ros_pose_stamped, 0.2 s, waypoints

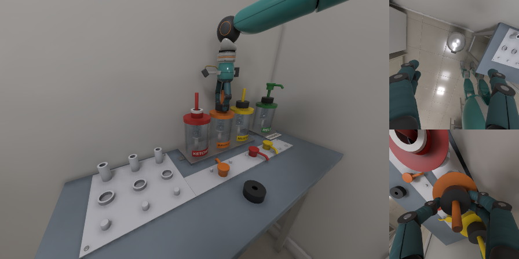R 449 -490 178, 0 -2 -100, 74 -67 1, 44, tips 0 -30 145, 12 32 146, -12 31 147. L 490 290 369, 0 0 -100, 0 -100 0, 126, tips 0 75 145, 12 -74 147, -12 -74 147. Base. Head -45 24. Camera 174 -65 296, 65 -64 -41, -70 -71 0
right_pose: {position: {x: 0.4490, y: -0.4896, z: 0.1778}, orientation: {x: 0.913, y: 0.408, z: -0.004, w: 0.007}}
right_gripper: {position: 0.0445}
right_thumb: {thumb_x: 0.0000, thumb_y: -0.0301, thumb_z: 0.1450}
right_index: {index_x: 0.0115, index_y: 0.0321, index_z: 0.1465}
right_middle: {middle_x: -0.0115, middle_y: 0.0309, middle_z: 0.1465}
left_pose: {position: {x: 0.4895, y: 0.2897, z: 0.3693}, orientation: {x: -1.000, y: 0.000, z: 0.000, w: 0.000}}
left_gripper: {position: 0.1261}
left_thumb: {thumb_x: 0.0000, thumb_y: 0.0751, thumb_z: 0.1454}
left_index: {index_x: 0.0115, index_y: -0.0741, index_z: 0.1465}
left_middle: {middle_x: -0.0115, middle_y: -0.0741, middle_z: 0.1465}
base: {forward: 0.0000, left: 0.0000, turn_left: 0.000}
head: {pan: -0.779, tilt: 0.418}

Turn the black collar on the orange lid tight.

right_pose: {position: {x: 0.4491, y: -0.4893, z: 0.1780}, orientation: {x: 0.958, y: 0.287, z: -0.002, w: 0.008}}
right_gripper: {position: 0.0453}
right_thumb: {thumb_x: 0.0000, thumb_y: -0.0316, thumb_z: 0.1450}
right_index: {index_x: 0.0115, index_y: 0.0337, index_z: 0.1465}
right_middle: {middle_x: -0.0115, middle_y: 0.0324, middle_z: 0.1465}
left_pose: {position: {x: 0.4896, y: 0.2899, z: 0.3692}, orientation: {x: -1.000, y: 0.000, z: 0.000, w: 0.001}}
base: {forward: 0.0005, left: 0.0004, turn_left: 0.000}
head: {pan: -0.777, tilt: 0.419}
